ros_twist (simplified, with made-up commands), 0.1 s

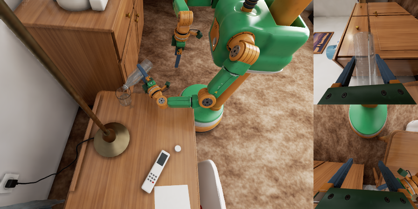R 278 5 639, 0 0 -100, 0 100 0, 80. L 473 75 608, 57 -82 1, -6 -5 -100, 58. Camera 375 610 1235, -1 -47 -88, -100 -6 4

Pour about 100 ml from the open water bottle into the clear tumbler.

right_twist: {linear: {x: 0.000, y: 0.000, z: 0.000}, angular: {x: 0.00, y: 0.00, z: 0.00}}
right_gripper: {position: 0.080}
left_twist: {linear: {x: 0.001, y: 0.000, z: 0.010}, angular: {x: -0.07, y: 0.09, z: 0.00}}
left_gripper: {position: 0.055}
